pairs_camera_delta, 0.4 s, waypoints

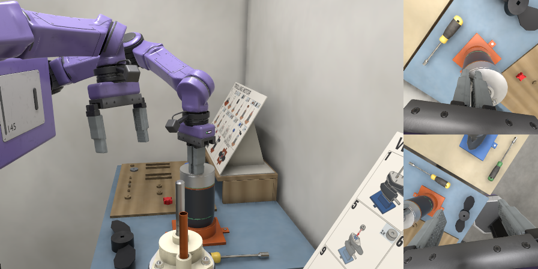R -163 14 714, 13 98 14, -66 19 -73, 94. L -14 89 903, 0 97 26, -66 -19 73, 10. Base. Camera 535, 0 -97 -26

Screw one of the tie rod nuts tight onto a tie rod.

R: position x=-2 y=+0 z=+0 | L: position x=+2 y=+0 z=-3 rotation rx=+0.1 ry=-21.6 rz=-5.8 grip=+5 | base forward=+0 left=+0 turn_left=+0.0
